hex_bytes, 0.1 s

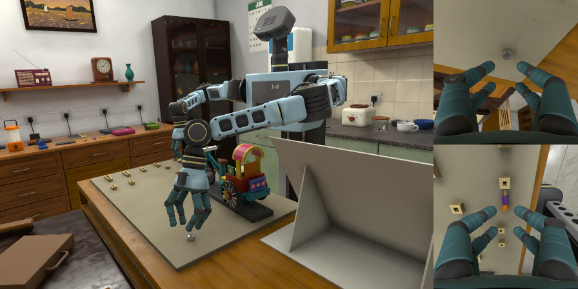R -174 345 1271, 5 100 -7, 80 0 60, 24, tips 19 -21 131, 19 20 131, -19 20 131, -19 -20 131. L -94 339 621, -18 94 -29, 84 0 -54, 30, tips 19 23 131, 19 -23 131, -19 -24 131, -19 23 131. Base. Camera 404, -1 23 97, 100 6 0

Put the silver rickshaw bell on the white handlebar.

800800800800800800C7B800800800800800800800800800800800800800800800800800800B95800800800800800800800800800800800800800800800
